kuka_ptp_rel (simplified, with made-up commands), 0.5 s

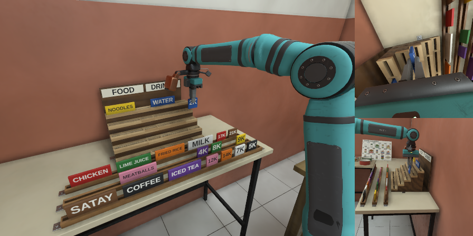R joints -20 10 84 0 86 -87, 721 235 182, 0 0 -100, -96 -29 0, 7. Base. Camera -137 458 463, 91 -15 -40, -17 -99 -2

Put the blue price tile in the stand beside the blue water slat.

PTP_REL {A1 -1.09, A2 7.31, A3 -12.89, A4 -0.01, A5 5.52, A6 1.07}
GRIP(0.0)
